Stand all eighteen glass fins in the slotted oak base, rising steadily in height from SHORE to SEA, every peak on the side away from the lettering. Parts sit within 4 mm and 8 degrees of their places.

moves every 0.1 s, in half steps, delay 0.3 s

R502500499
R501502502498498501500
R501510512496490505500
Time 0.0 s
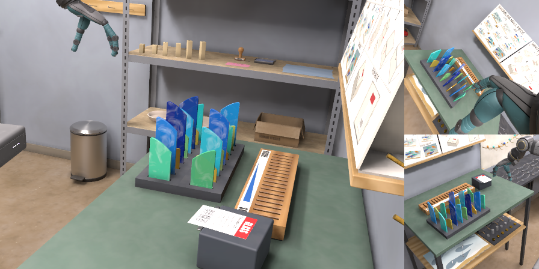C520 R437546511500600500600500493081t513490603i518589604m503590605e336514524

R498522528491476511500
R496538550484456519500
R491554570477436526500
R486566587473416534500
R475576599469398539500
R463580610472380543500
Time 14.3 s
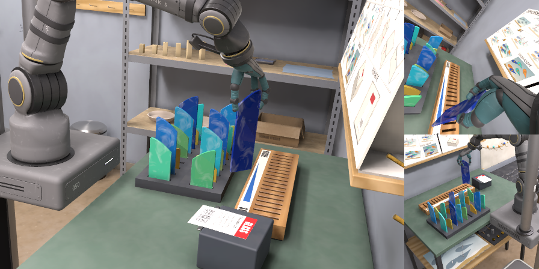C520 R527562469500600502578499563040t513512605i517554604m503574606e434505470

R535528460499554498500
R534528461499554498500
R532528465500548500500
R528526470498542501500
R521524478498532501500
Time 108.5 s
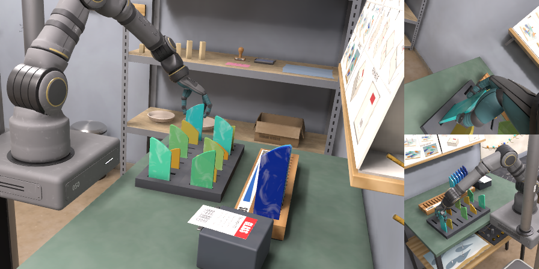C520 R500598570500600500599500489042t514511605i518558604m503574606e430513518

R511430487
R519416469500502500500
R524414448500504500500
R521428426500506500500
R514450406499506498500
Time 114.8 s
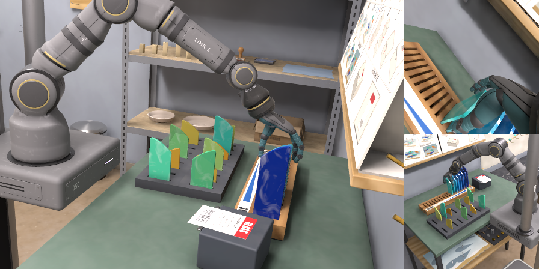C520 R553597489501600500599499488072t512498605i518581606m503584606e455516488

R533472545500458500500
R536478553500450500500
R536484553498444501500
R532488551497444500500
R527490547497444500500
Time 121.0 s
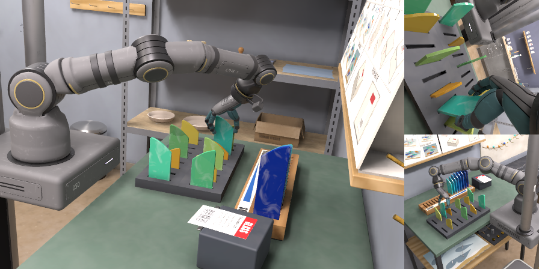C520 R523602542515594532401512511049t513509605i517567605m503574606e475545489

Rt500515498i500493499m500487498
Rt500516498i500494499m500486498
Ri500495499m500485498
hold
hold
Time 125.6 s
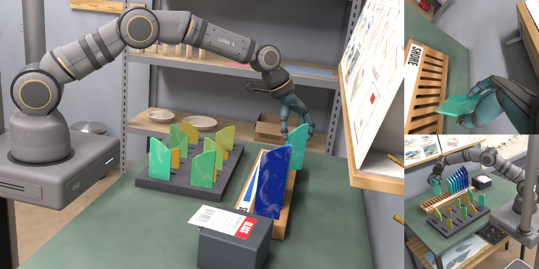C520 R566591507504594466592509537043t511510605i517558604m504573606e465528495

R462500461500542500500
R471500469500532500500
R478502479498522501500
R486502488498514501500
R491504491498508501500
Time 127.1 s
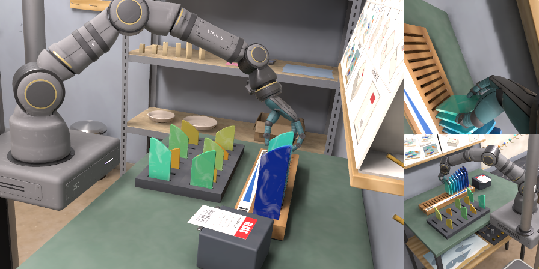C520 R554592494487594468599509487042t514511605i517558604m502573606e459523501

R500512497t498515498
R499512498
R499512498
R499512498
R500514497
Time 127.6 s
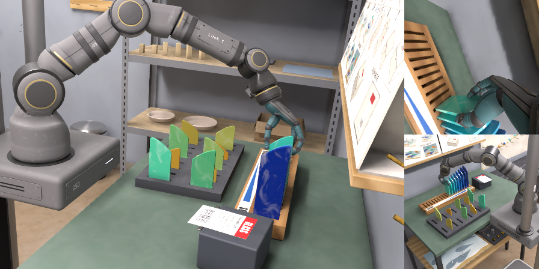C520 R554594494487594468599509487042t514511605i517558604m502573606e460524501

R500516497
R500512497
R499510498
R499510498
R499508498
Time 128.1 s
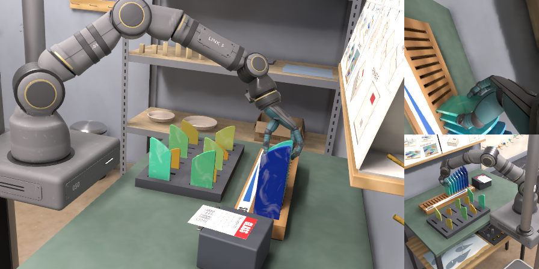C520 R554598494487594468599509487042t513510605i517558604m502573605e460525502

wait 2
Rt499512499m501489499
Rt500504500m501496500
Rt500499500i500501500m500501500
Rt500499500i500502500
Rt500498500i500503500m500501500
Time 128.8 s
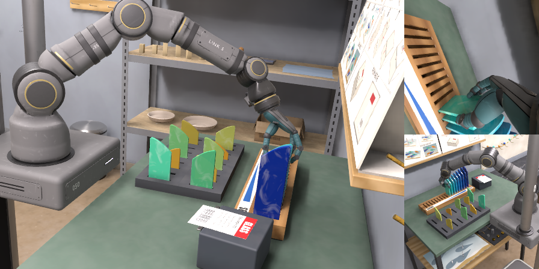C520 R554600494487594468599509487043t513510605i517558604m502573606e461526502

Rt500497500i500503500m500502500
R500500497t500495500i500508501m500505500
Rt500492500i500517501m500510499
Rm501507500
Ri500510500m501502500
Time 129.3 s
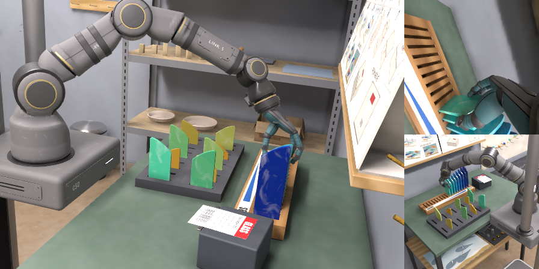C520 R554600494487594468599509487048t513508605i517560604m503576606e461526502

R499498498t500496500i500506500m501500500
R502490499t500496500i500506500
R504478499500496500500m500499500
R506464501500488500500
R507454503500476500500
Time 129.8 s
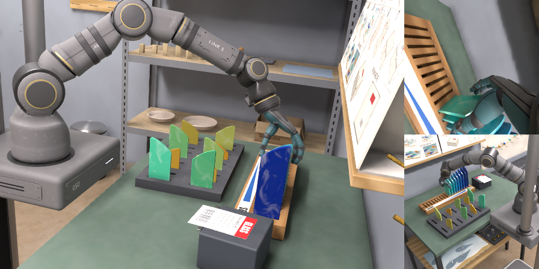C520 R554600494487594468599509487069t513499605i518578606m503583605e461526502

R505448506500464500500
R501446509500454500500
R494450509500448500500
R487452507503444500500
R474458501503444500500
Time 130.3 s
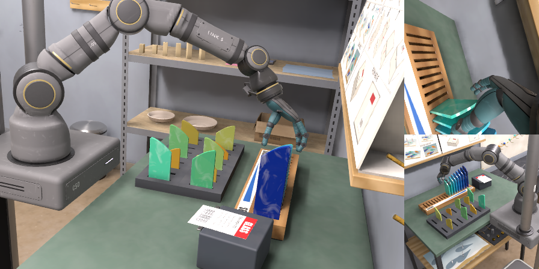C520 R556591495492594466600509503074t512496605i518583605m503583605e459522499

R463462500506444501500
R453466497506444501500
R445470495507444503500
R441474493508444504500
R438478493508444504500
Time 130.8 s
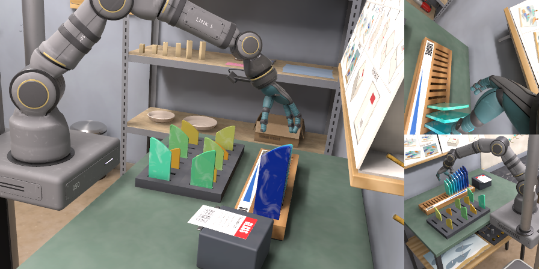C520 R551582497507594467589509544074t512496605i518583605m503582605e453514488

R438480493509444506500
R439482494509444506500
R444484494509444509500
R447488494509444509500
R449490495509444509500
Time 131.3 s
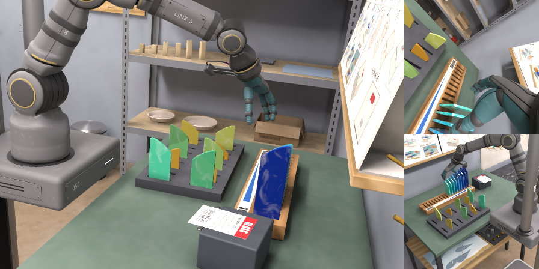C520 R539576496517596477563508578074t512496605i518583605m503582605e443507477

R449492495508444511500
R449494495507444513500
R449496495507444513500
R449498495504444512500
R449498495504444512500
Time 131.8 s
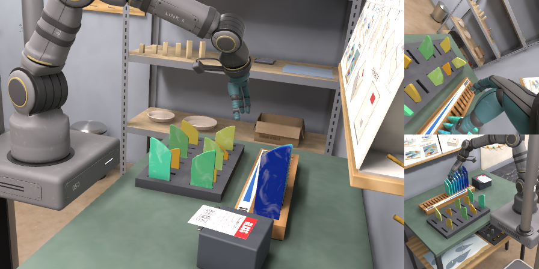C520 R527574495518598490524506597074t512496605i518583605m503582605e439507471

R448502493502444513500
R447504494502446513500
R447506494499446513500
R447506494499444513500
R448508496498444511500
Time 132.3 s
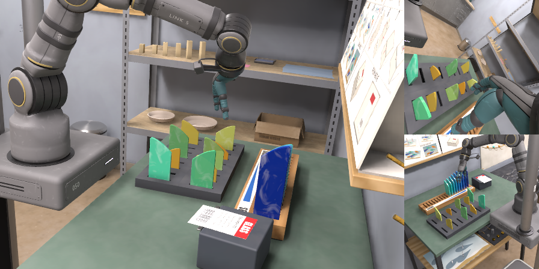C520 R516574494513599499481504598074t512496605i518583605m503582605e441508468

R448510496498444511500
R446514497497444510500e507500510
R448516496497444507500
R449520497497444507500
R449524497496444505500
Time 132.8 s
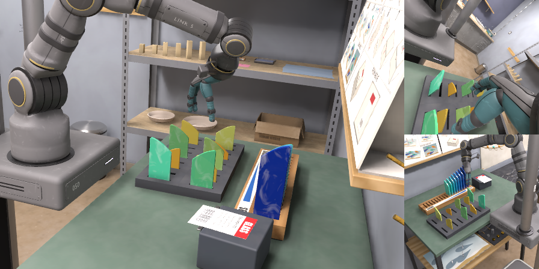C520 R505575494506600501445502584074t512496605i518583605m503582605e443510467

R449528497496444505500
R450530496497444502500
R452534495498446501500
R455538495498448501500
R460538496500454500500
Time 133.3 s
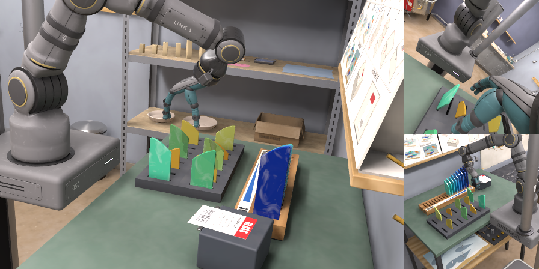C520 R493580493501600500415500553074t512496605i518583605m503582605e443509469

R469534498501462502500
R479528498500476500500
R489522498500486500500
R494512499
hold
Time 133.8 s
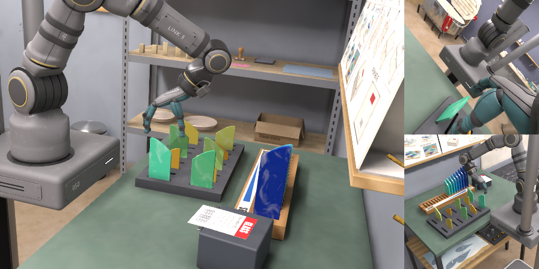C520 R483589492500600500401500515074t512496605i518583605m503582605e442508471

hold
hold
R500508497
R500518497
R502536499
R500546500
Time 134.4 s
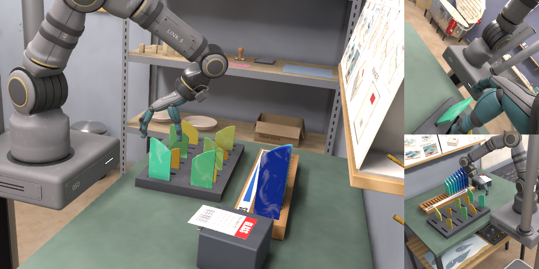C520 R482591492500600500401500511074t512496605i518583605m503582605e442508471

R500548500
R499540498t500502500i500498500m500498500
R500526497t500504500i500496500m500495500
R500514497500500500500i500496500
Rt500503500i500496500m500496500
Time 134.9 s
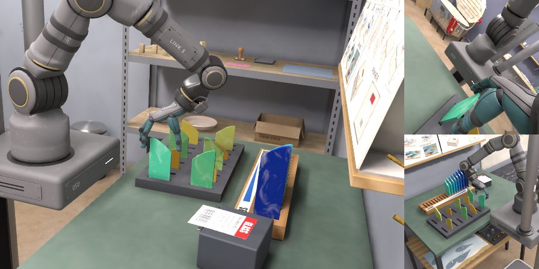C520 R482599492500600500401500511074t512496605i518583605m503582605e446511469

Rt500501500i500499500m500499500
Rt500506500i500496500m500498499
Rt500503500i500496500m500496500
Rt500508500i500491500m500490500
Rt500510500i500489500m500489501
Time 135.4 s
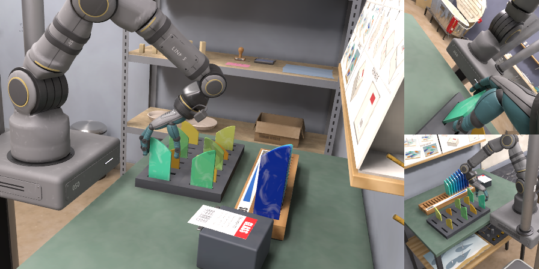C520 R482602492500600500401500511064t513501605i517578606m503577605e448512469

Rt500510500i500496500m500501500
Rt500497500i500495500
Rt500502500i500498500m500495499
Rt500507499i500494499m500490498
Rt501516498i500492498
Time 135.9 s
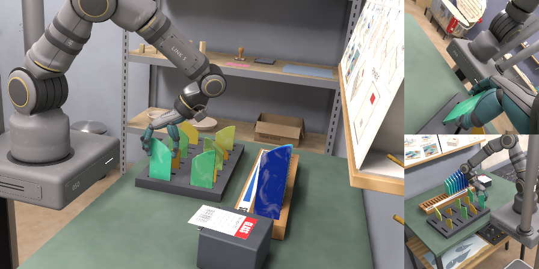C520 R482602492500600500401500511049t513509605i517567606m503574606e448512469

Rm500493499
Rt500516498i500493499m501489499
Rm501486499
Ri500496500m501485498
Rt499515498
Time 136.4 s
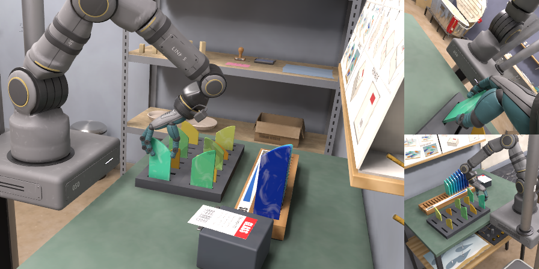C520 R482602492500600500401500511043t514511605i517558604m503573605e448512469

hold
R500494500
R500486500
R500474500
R500466497
R504460499500504500500
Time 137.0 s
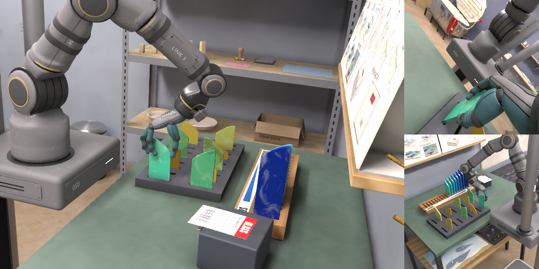C520 R482602492500600500401500511040t513511605i517553604m503573606e448512469

R508456501500514500500
R518454504500526500500
R525456507500538500500
R533460508501548502500
R537464510501552502500
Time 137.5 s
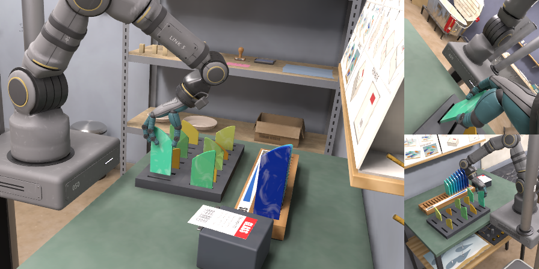C520 R483594493500600500401500516040t513511605i517553604m503573606e445510470

R537466510500554500500
R537468510500556500500
R539470509500556500500
R540472508500556500500
R541474505500554500500
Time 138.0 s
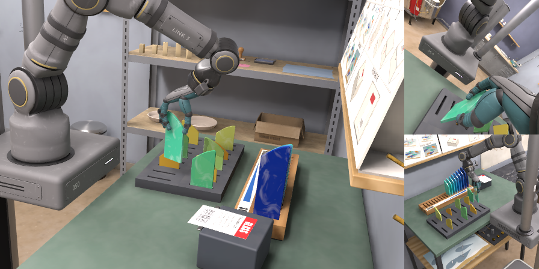C520 R490586495500600500414500551040t513511605i517553604m503573606e444509469

R541478505502554499500
R541482505502554499500
R542488504502556499500
R544492503500556500500
R546498502500556500500
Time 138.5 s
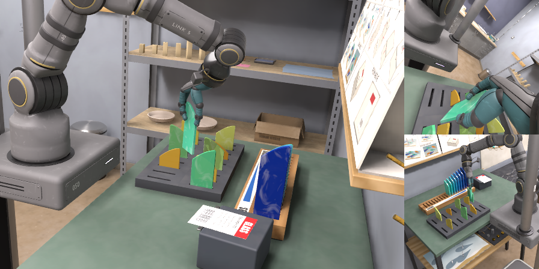C520 R499580497500600500443500582040t513511605i517553604m503573606e443509469

R547502503502556499500
R548506502502556499500
R548508502502554499500
R547510501500554500500
R547510501502554499500
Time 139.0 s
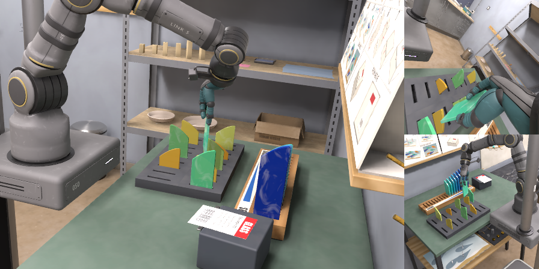C520 R509579498499600500483500598040t513511605i517553604m503573606e443509469

R547510501500556497500
R547510501500556497500
R547510501499556498500
R548510502500554500500
R548510502500554500500
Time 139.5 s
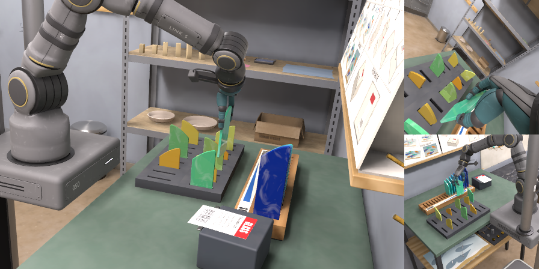C520 R520582499500600501525499597040t513511605i517553604m503573606e443509469

R548510502500554497500t498515498
R547510501500556497500
R546510502499556498500
R546510502499556498500
R548510502499554498500
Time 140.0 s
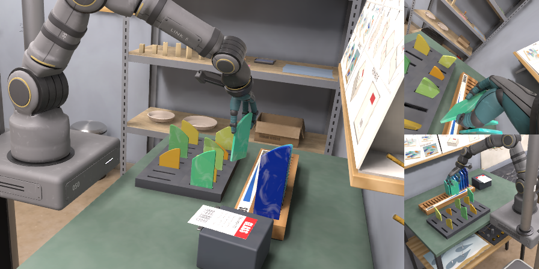C520 R530584500500600501559499581040t513511605i517553604m503573606e444509472

R548510502499554498500
R547510501499554498500
R546512499499556498500
R546510496499556498500
R545512495499556498500
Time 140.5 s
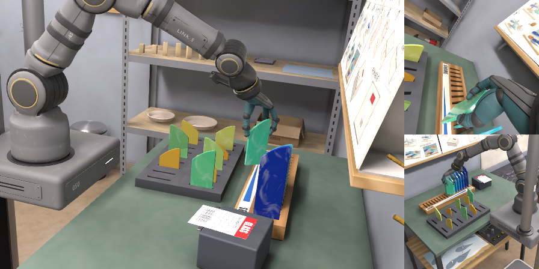C520 R540587501500600501587499549040t512511605i517553604m503573606e447510477

R544510493499552498500
R539512492499546498500
R530510493499536498500
R521510495497526500500
R514508495497518500500
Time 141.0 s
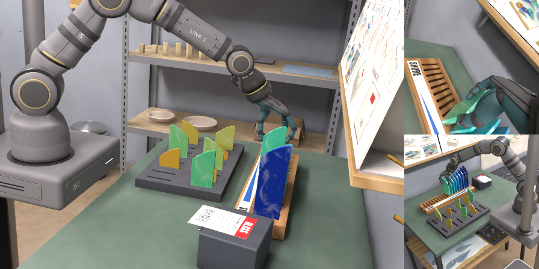C520 R551590500501600500600499505040t512511605i517553604m503573606e452513489

R509508496
R505506497500506500500
hold
R499500498
hold
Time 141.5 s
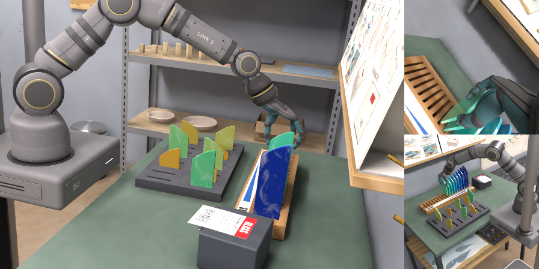C520 R556592499501600499599499488040t512511605i517553604m503573606e455518497

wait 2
R499500498
R499506498
R500510497t500515498m500485497
R500512497
R500510497
R499510498
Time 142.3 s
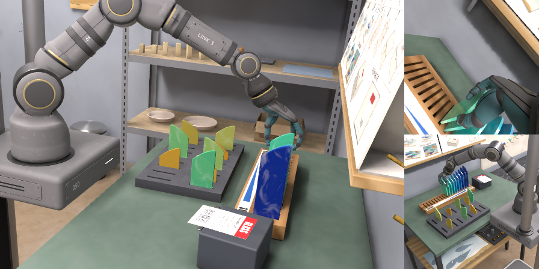C520 R556593499501600499599499487040t512511605i517553604m503573606e456518497

R499510498
R499512498
R499512498
R499512498
R499510498
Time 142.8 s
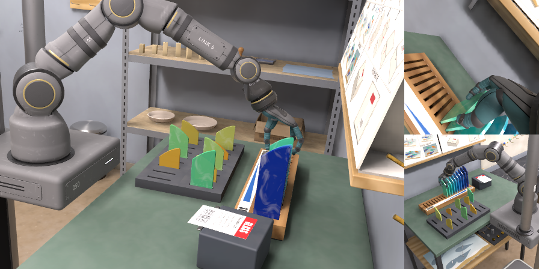C520 R556596499501600499599499487040t513511605i517553604m503573606e456519497

R500510497
R502510499
R502512499
R499508498
R499504498
